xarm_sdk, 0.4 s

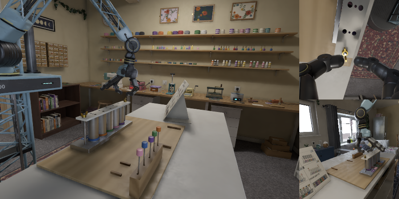R 513 377 198, -14 -4 -99, -96 -26 14, 19, tips 0 -22 158, 30 125 157, 0 20 160, -30 125 157. Base. Camera 1042 -391 369, -42 88 -21, 90 44 5
arm.set_servo_cartesian([512.8, 377.3, 197.5, 171.9, -0.2, -74.7])
arm.set_gripper_position(103)
arm.move_thumb(0.0, -22.1, 157.8)
arm.move_index(30.3, 124.7, 157.0)
arm.move_middle(0.0, 19.7, 160.0)
arm.move_ring(-30.3, 124.8, 156.8)
base.move(0.0, 0.0, 0.0)

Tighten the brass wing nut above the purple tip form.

arm.set_servo_cartesian([512.5, 383.9, 188.4, 172.3, 0.0, -70.7])
arm.set_gripper_position(102)
arm.move_thumb(0.0, -22.0, 157.9)
arm.move_index(30.3, 124.9, 156.7)
arm.move_middle(0.0, 19.6, 160.1)
arm.move_ring(-30.3, 125.0, 157.2)
